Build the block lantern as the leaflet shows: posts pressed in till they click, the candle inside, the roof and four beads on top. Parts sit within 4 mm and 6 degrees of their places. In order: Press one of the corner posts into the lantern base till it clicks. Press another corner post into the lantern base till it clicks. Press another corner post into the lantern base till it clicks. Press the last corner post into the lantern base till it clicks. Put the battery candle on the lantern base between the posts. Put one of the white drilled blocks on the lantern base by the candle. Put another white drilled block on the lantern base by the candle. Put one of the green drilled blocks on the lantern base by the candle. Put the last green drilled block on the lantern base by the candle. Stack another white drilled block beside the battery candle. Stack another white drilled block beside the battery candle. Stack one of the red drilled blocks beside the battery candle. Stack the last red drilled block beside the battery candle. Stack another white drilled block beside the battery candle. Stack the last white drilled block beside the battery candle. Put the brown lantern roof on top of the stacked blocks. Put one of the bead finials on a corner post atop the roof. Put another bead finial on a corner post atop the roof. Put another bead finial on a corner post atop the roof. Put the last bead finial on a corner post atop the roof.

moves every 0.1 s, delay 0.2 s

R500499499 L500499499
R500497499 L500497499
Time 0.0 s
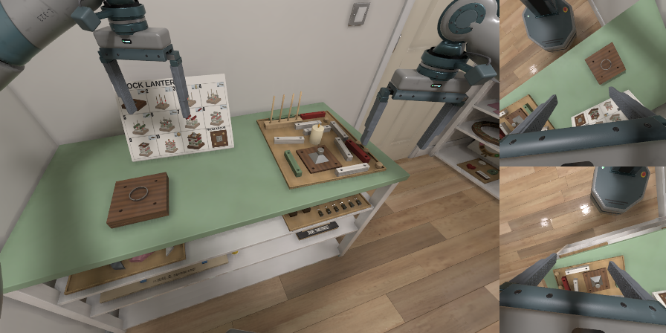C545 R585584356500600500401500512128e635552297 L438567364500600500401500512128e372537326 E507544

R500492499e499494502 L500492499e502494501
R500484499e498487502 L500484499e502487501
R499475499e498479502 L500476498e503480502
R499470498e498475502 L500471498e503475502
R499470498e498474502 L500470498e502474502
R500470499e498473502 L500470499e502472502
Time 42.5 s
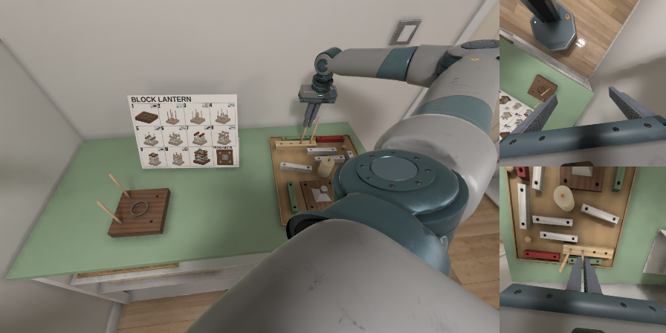C551 R554643423496600505400496498006e607552355 L353566266500600500431500428128e344535190 E454550

R499477498
R493463494
R483458487
R466465477
R452479467499500500500
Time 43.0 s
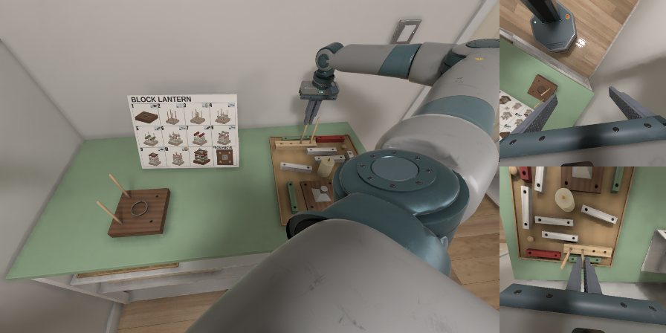C551 R554638423496600505400496499006e608551354 L353566266500600500431500428128e344535190 E454550

R442491460
R437497457
R436498456499500499500
R436498456
R437499456
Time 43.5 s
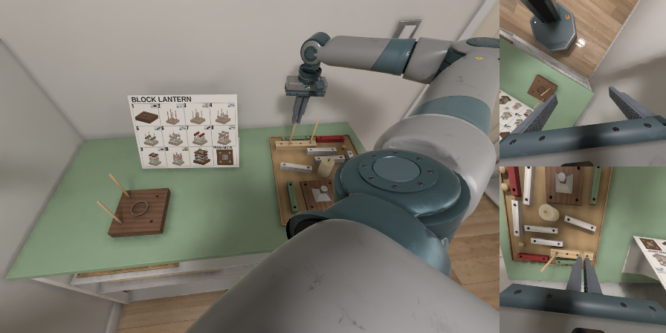C551 R536630412496600505400496498006e605551356 L352566266500600500431500428128e344535190 E454550

R436499456499500500500e464511527 Le500501501
R436499455e459510529
R436498456499500500500
R436498456
R436499456499500500500
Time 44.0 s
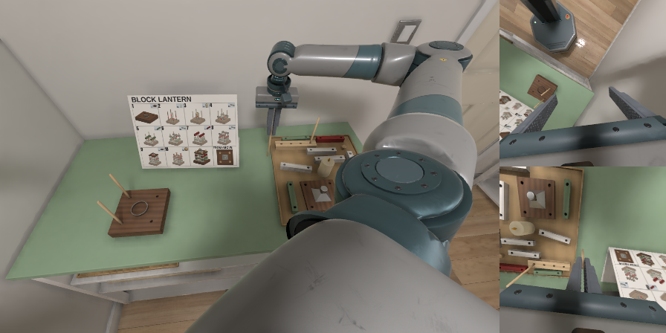C551 R511630395497600504400497499006e593556366 L353566266500600500431500428128e344535190 E454550

R436499456499499500500
R436499456498499500500e433510527
R437498456e431509524
R436498455499500500500
R437498455
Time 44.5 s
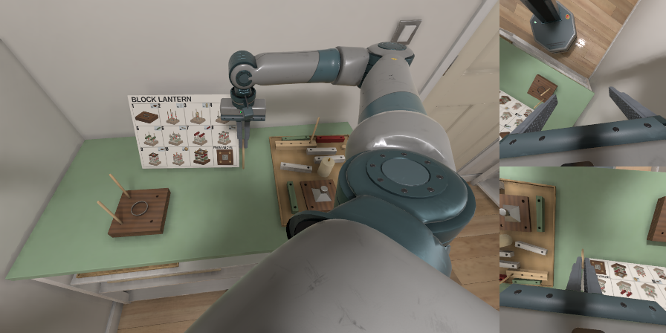C551 R486629378498600503400498498006e572560377 L353566266500600500431500428128e344535190 E454550

R436499456499500500500
R436499456
R436499456499500499500
R437499456e417508499
R437499456e419505495
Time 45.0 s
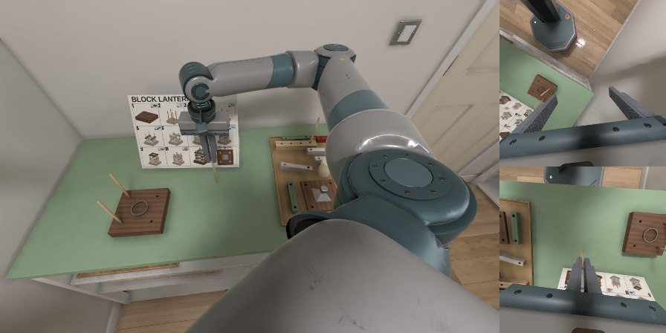C551 R461629361499600502400499498006e543564383 L353565266500600500431500428128e345535190 E454550

R437499456499500500500e421504490
R437499456e421503485
R437499456
R438499457
R441499460
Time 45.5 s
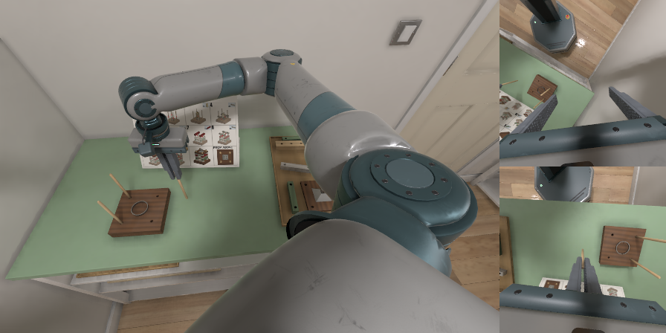C551 R436629344500600501400500498006e511566381 L353566266500600500431500428128e345535190 E454550

R448500464499500500500
R462504473
R476508482
R489508491500500501500
hold
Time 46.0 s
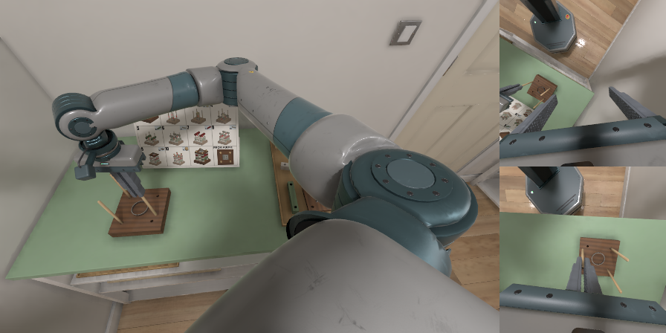C551 R413630329501600500400501499006e486568372 L353566266500600500431500428128e345535190 E454550

hold
hold
hold
hold
hold
R502499501
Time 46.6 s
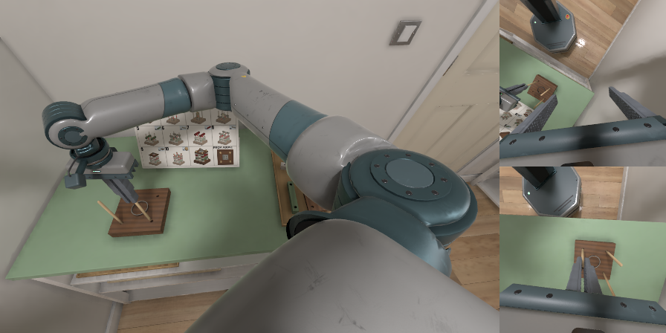C551 R410632326501600500400501499006e483569370 L353566266500600500431500428128e345535190 E454550

R503499501
hold
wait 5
R501503502499500501500
R501507504498500501500
R501510504
